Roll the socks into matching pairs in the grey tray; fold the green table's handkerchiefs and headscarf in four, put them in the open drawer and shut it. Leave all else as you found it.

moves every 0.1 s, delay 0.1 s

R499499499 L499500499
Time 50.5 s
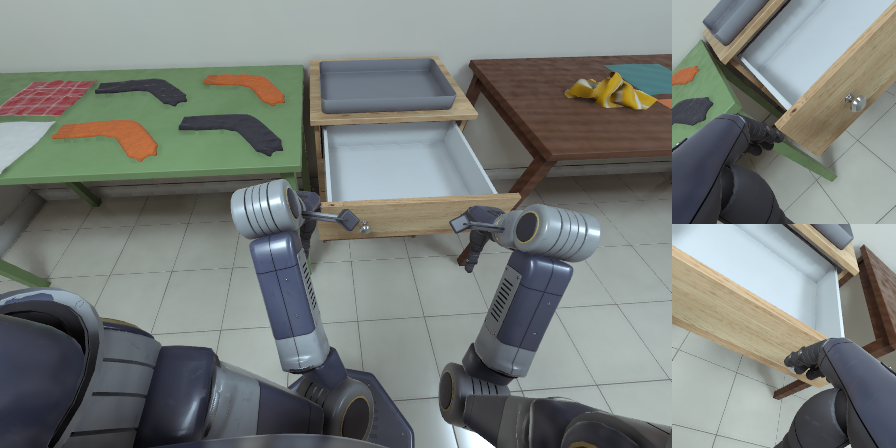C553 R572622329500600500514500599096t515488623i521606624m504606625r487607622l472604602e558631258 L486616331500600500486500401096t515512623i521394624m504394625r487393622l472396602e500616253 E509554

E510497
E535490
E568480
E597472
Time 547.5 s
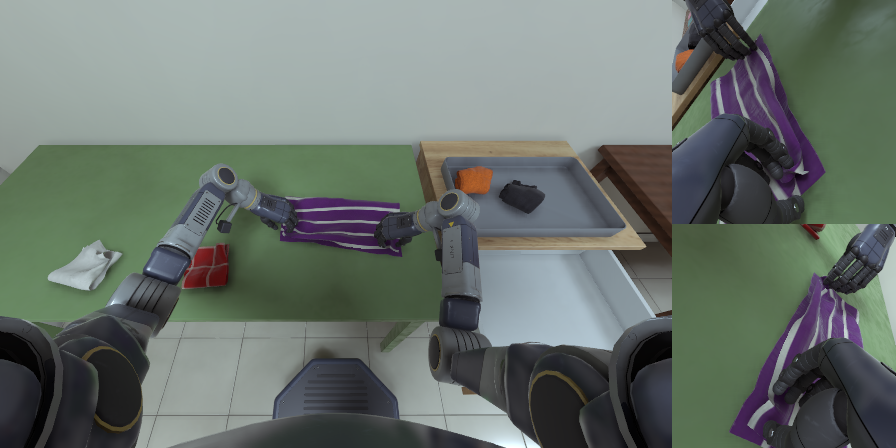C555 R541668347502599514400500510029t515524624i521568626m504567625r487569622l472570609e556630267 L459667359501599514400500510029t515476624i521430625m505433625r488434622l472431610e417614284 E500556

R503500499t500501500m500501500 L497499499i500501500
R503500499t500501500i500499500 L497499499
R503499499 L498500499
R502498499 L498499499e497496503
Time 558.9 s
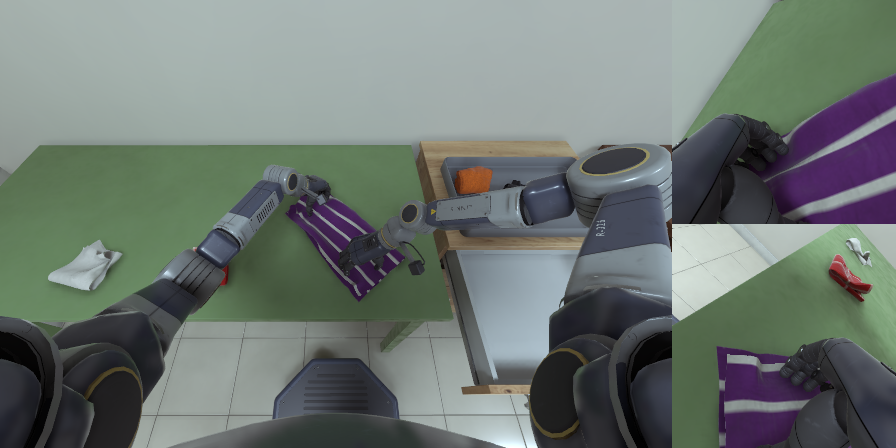C555 R518670326500600500401500487070t515504625i521588625m504589625r487588622l472590609e594565309 L486670385500600501442501418071t514498625i521412626m504411625r488415622l473414609e434613294 E500556

R483502483500513500500t500509500i500495500r500496500l500496500 L513501496500514500500
R482502484499514500500t501506500m500498500r500496500l500497499 L513501495500514500500
R482502484499514501500t501504500i500498500m500498500r500495500l500496500 L513501494500514500500t501500500
R482502484500513501500i500498500m500498500r500495500l500496500 L513501493500514499500
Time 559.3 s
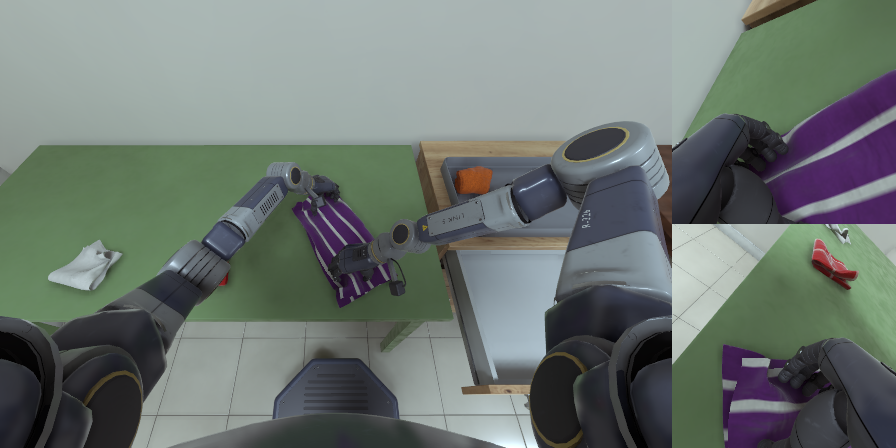C555 R510670320500600500400500508060t513509624i521583625m504585625r487582622l473583609e588561313 L491670384500600501427501432072t515498625i521411626m504411625r488415622l473414609e437610298 E500556

R483502486500513500500t502502500 L513501492499513499500e506493508
R482501487500513501500m500499500r500498500l500498500e476500509 L512501492499512500500t500499500
R483501488500512501500m500499500r500498500l500498500e482505506 L512501491500512500500
R484502489500512500500e483508505 L512501490500512500500t500499500
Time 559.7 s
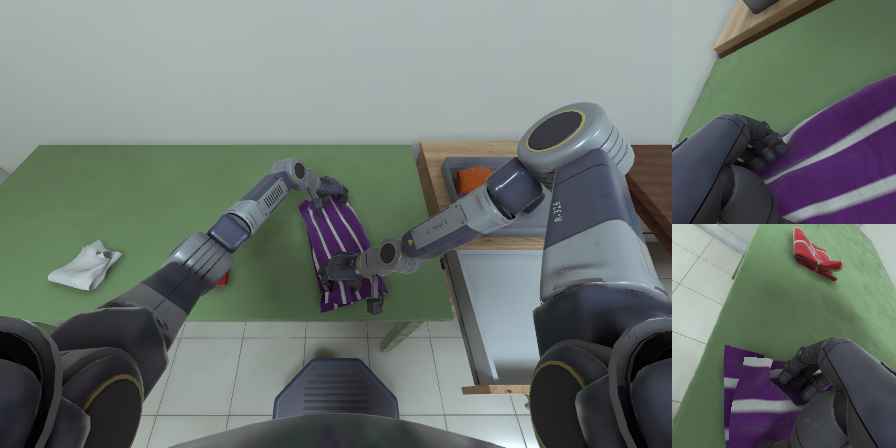C555 R503670314499600501404499527058t513509624i521581625m504583625r487578622l473580609e577557318 L497670381501600500415501447073t515499625i521411626m503411625r488415622l473414609e440608301 E500556

R484502489500511500500 L511501489500512500500
R485502490500511501500r500499500l500499500e489511503 L510501489500512500500
R486502491500511501500e492516501 L509501490500511500500
R486502492500510500500e496518500 L509501490499510500500
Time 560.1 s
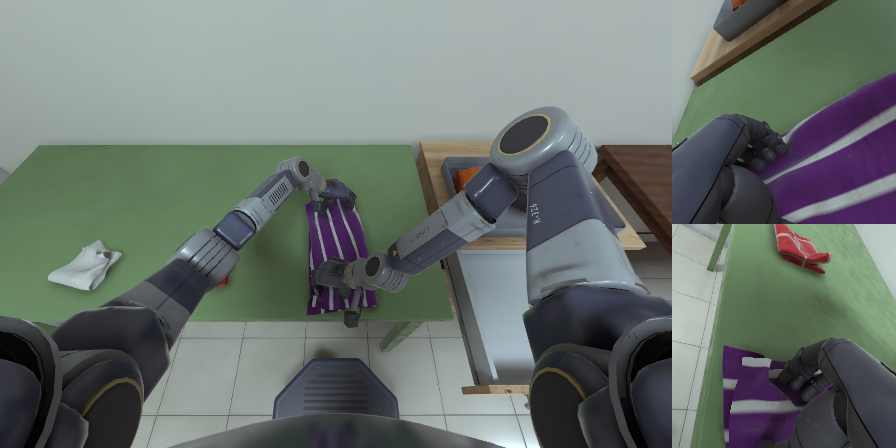C555 R496670311500600501410499543058t513509624i521580625m504582625r487577622l473578609e569560320 L502670377501600501407501463073t514499624i521411626m503411625r488415622l473414609e442607302 E500556

R486502493500509500500e496517500 L508501489499509500500
R488501493500508501500 L507501490500508500500
R492501495500505501500 L505501492500506500500
R496502497m500499500
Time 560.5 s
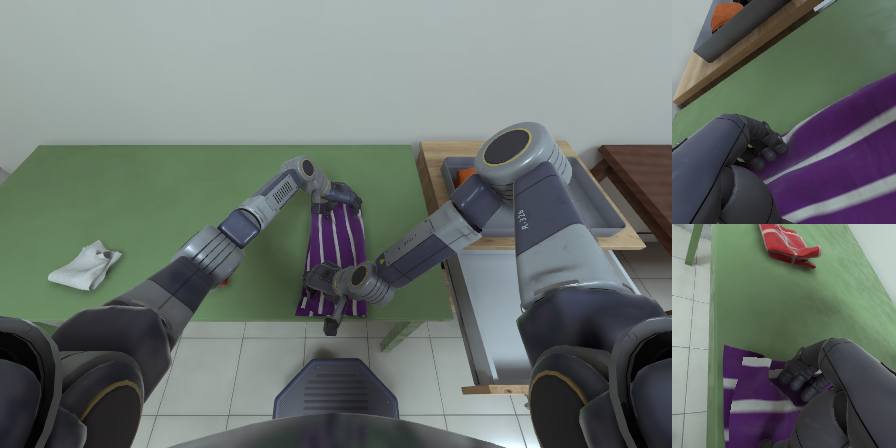C555 R491670308500600501416499554057t513509624i521580625m504582625r487576622l472578609e566566320 L505670374501600501403501475073t514499624i521411626m503411625r488415622l473414609e444606303 E500556

R498502498500501500500
hold
Rr500499500
hold
R500498498t502501500m500501500r500501500l500501500 L500494498l500499500
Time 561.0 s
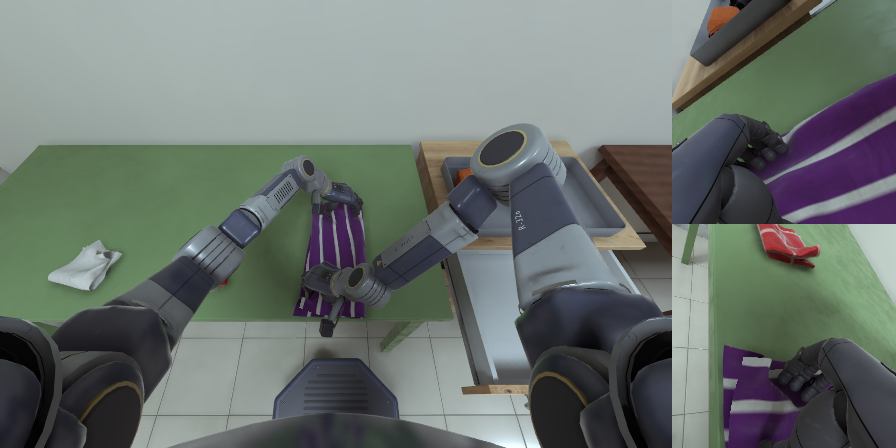C555 R490670308500600501417500555057t513509624i521580625m504582625r487576622l472578609e565566320 L505670374501600501403501476073t514499624i521411626m503411625r488415622l473414609e444606303 E500556

R500493498t502498501i500505501m500505501r500508500l500507500e506496500 L500485498i500499500r500497500l500497500
R500487499t501494500i500509500m500508500r500514500l500510500e509495499 L499479498500499500500t501499500i500498500m500499500r500494500l500495499
R500485499t500494500i500509500m500508500r500513500l501510499e513497498 L498479498500497499500r500494500l500498500
R501486499500501500500e514497498 L495481496501494498500l500497499
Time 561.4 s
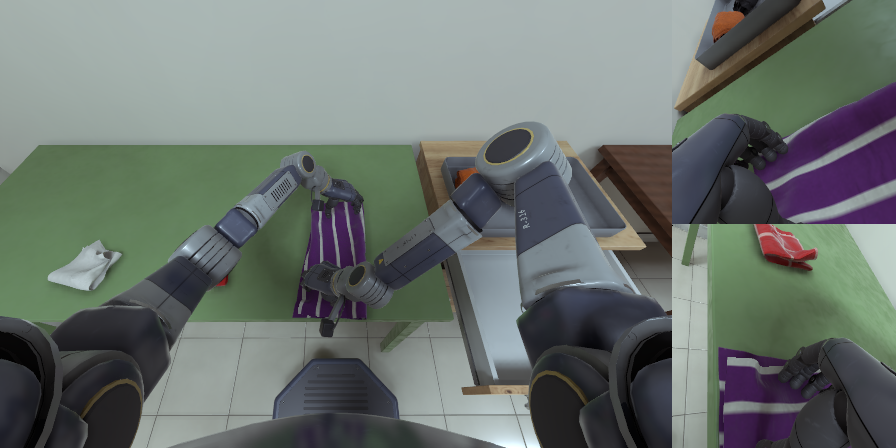C555 R491667308500600500417500555063t515507625i521585626m504586625r487583622l472585610e567565319 L505665373501600500403501476073t515498624i521410626m504410625r488412622l473411609e442606302 E500556

R501487499501502501500t500498500l500503499e511498498 L490483494501490498500
R504488499501504501500e512500497 L484486492501488497500
R508489499501506502500e516500496 L480488491501488496500
R513491498502507502500e519501495 L478490489501488496500
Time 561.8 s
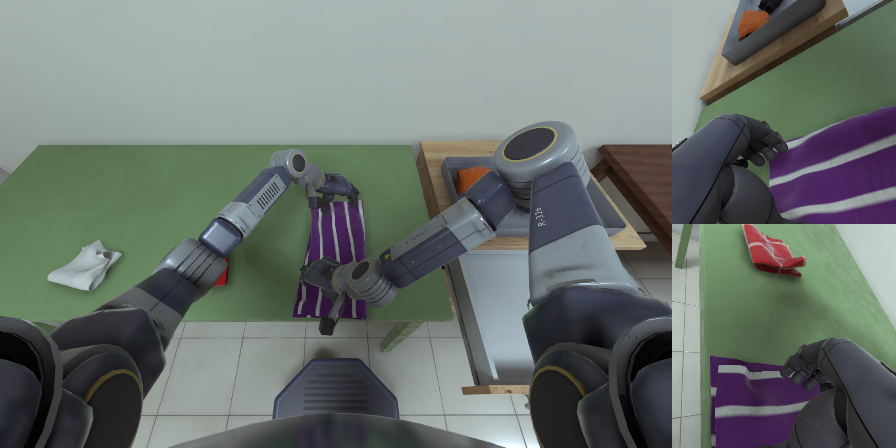C555 R491661308499600501419498558073t515503625i521590625m504591625r487591622l473591608e572565318 L501657371504600502407505463073t515497624i521409626m504410625r488409622l473410609e434610297 E500556

R517492497502507502500 L479493488502487497500
R518493497502507502500 L480496487503487496500
R518495498502507502500 L482499487504487495500
R516496498501507502500 L483500488504488495500
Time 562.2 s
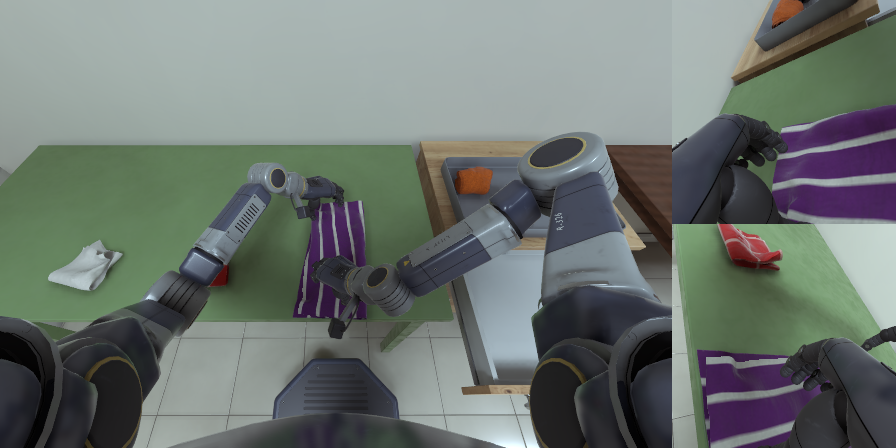C555 R498657308496600504426494567073t515503625i521590625m504591625r487591622l472591608e582567315 L492654367510599507417512445073t515497624i521409626m504410625r488409622l473410609e428619284 E500556

R515497498501507501500 L484500488505488496500
R514498498502507501500 L484500488505488496500
R514498498502507501500e512504493 L485500487505489496500
R513498498501506501500 L486500487505489496500
